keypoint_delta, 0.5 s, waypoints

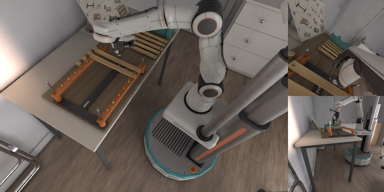R -79 709 768, 5 99 9, 46 -11 88, 33, tips 22 39 176, 33 94 178, 9 93 178, -14 58 93, -31 56 84. Base. Camera 1617, 7 84 54, 100 -8 0

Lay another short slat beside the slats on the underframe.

R575516623492499489497503496t499499500i500500499m500500500r500500500l500499501 B500500500
